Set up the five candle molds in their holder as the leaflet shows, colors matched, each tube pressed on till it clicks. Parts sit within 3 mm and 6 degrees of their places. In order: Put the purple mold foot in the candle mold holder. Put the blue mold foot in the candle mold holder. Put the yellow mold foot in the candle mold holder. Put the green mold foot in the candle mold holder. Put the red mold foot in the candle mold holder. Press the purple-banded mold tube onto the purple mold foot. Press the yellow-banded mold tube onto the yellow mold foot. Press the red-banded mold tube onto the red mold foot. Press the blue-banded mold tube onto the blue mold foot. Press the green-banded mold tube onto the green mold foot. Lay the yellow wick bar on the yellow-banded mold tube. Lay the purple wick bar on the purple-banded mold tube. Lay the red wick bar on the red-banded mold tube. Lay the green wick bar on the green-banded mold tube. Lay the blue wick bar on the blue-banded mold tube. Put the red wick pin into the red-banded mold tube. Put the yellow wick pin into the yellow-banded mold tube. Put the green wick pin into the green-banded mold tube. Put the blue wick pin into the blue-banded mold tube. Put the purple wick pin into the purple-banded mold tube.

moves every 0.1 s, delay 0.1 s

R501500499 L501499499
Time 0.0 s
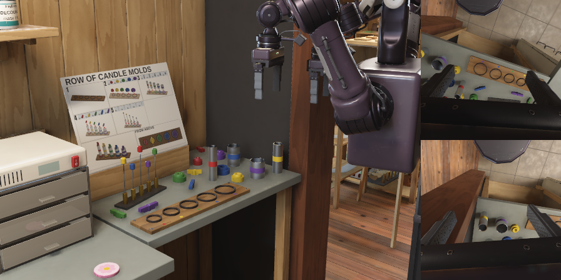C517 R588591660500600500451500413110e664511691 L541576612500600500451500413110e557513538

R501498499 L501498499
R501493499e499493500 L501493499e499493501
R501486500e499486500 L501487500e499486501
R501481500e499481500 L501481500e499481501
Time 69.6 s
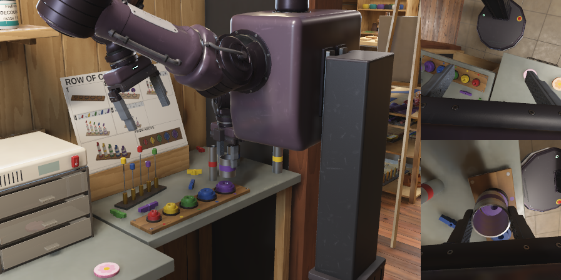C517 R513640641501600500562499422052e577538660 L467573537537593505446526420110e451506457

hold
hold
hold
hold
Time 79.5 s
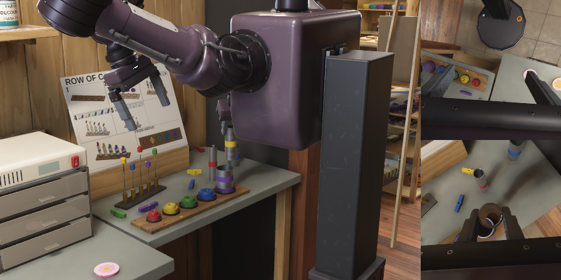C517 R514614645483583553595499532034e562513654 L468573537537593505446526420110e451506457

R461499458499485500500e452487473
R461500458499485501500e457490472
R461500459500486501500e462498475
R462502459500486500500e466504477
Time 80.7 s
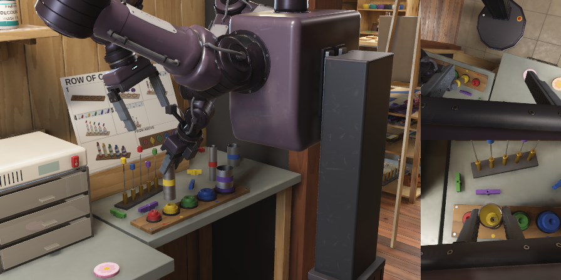C517 R470628599456583534560499580034e518521628 L467573537537593506446526420110e451506457

hold
hold
R502502500
R503506501
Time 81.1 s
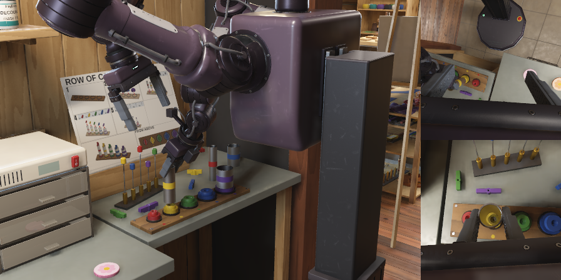C517 R470629599455583534560500580034e518521628 L468573537537593505446526420110e451506457

R504508501
R503508500
R502507500
R501507500
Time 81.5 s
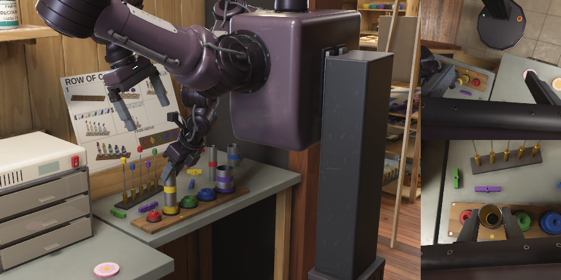C517 R471633599455583534560499580034e517524628 L467573537537593505446526420110e451506457

R502508500
R502509500
R502509500
hold
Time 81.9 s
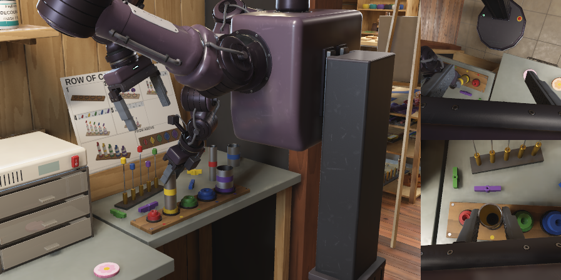C517 R471634599455582534560500580034e517525628 L468573536537593506446526420110e451506457

hold
R502505501498500499512
R502501500
R502501500
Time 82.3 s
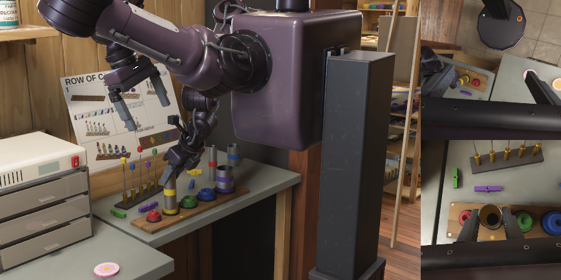C517 R471634599455582534560500580034e517525628 L468573537537593505446526420110e451506457

hold
R502499500500500500500
hold
hold
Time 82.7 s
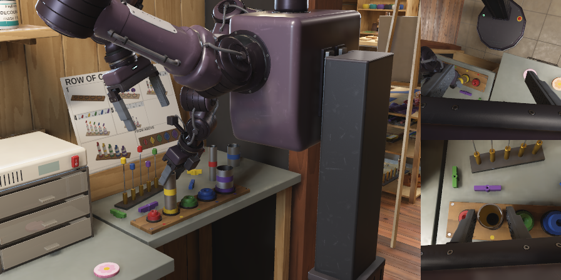C517 R471635599455583533560500580046e517525628 L467573537537593505446526420110e451506457

hold
hold
hold
R502500500
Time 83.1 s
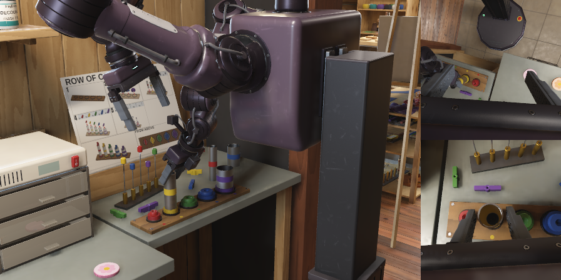C517 R471634599455583533560500580046e517525628 L467573537537593506446526420110e451506457

hold
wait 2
R502484501500499499500
R503468502500498498500
R506459508500495494500
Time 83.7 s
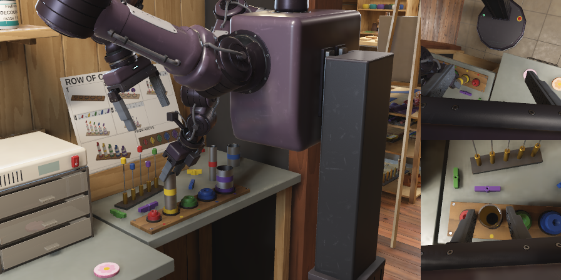C517 R471630600456583533559499581046e518523629 L467573537537593505446526420110e451506457

R510457516500491490500e534463520
R514463529499488488500e545467526
R518473539498487488500
R521483546498487488500
